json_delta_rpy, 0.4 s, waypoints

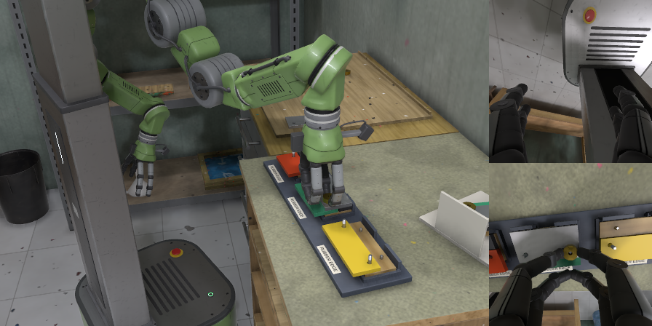R 142 -657 923, 0 0 -100, -38 -93 0, 17, tips 18 -16 147, 18 17 146, -18 6 143, -18 -6 143. L 59 189 552, -42 0 -91, 0 -100 0, 126, tips 18 74 147, 18 -74 147, -18 -74 147, -18 74 147. Base. Camera -379 -1273 1465, 44 74 -50, 84 -53 -5

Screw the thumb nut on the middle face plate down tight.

{"right": {"position": {"x": 0.1, "y": -2.4, "z": 1.8}, "rotation": {"roll": -0.3, "pitch": 0.0, "yaw": 6.6}, "grip": 0.16, "thumb": {"thumb_x": 0.2, "thumb_y": -1.4, "thumb_z": 0.1}, "index": {"index_x": 0.0, "index_y": 2.1, "index_z": 0.4}, "middle": {"middle_x": 0.0, "middle_y": 2.0, "middle_z": 0.4}, "ring": {"ring_x": 0.0, "ring_y": -1.1, "ring_z": 0.1}}, "left": {"position": {"x": 0.0, "y": 0.1, "z": 0.0}}, "base": {"forward": -0.1, "left": -0.1, "turn_left": 0.0}}
